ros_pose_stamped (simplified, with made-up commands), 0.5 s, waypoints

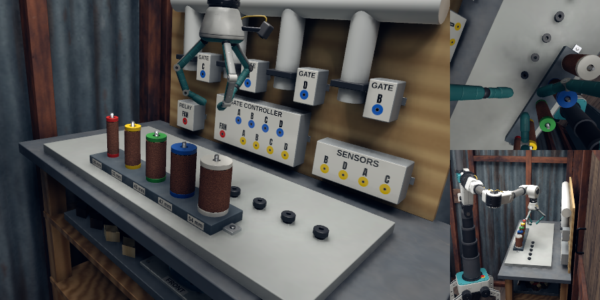R 449 -439 1026, 0 0 -100, -89 46 0, 42, tips 0 -27 168, 24 14 168, -24 14 168. Base. Camera -221 -640 1196, 91 24 -32, 28 -96 7
pose: {position: {x: 0.4487, y: -0.4394, z: 1.0258}, orientation: {x: -0.521, y: 0.853, z: 0.000, w: 0.000}}
gripper: {position: 0.0416}
thumb: {thumb_x: 0.0000, thumb_y: -0.0269, thumb_z: 0.1676}
index: {index_x: 0.0235, index_y: 0.0136, index_z: 0.1679}
middle: {middle_x: -0.0238, middle_y: 0.0138, middle_z: 0.1679}
base: {forward: 0.0000, left: 0.0000, turn_left: 0.000}

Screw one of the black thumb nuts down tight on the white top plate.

pose: {position: {x: 0.4500, y: -0.4385, z: 0.8903}, orientation: {x: -0.521, y: 0.853, z: 0.000, w: 0.001}}
gripper: {position: 0.0376}
thumb: {thumb_x: 0.0000, thumb_y: -0.0248, thumb_z: 0.1674}
index: {index_x: 0.0215, index_y: 0.0131, index_z: 0.1674}
middle: {middle_x: -0.0218, middle_y: 0.0132, middle_z: 0.1675}
base: {forward: -0.0001, left: 0.0001, turn_left: 0.000}
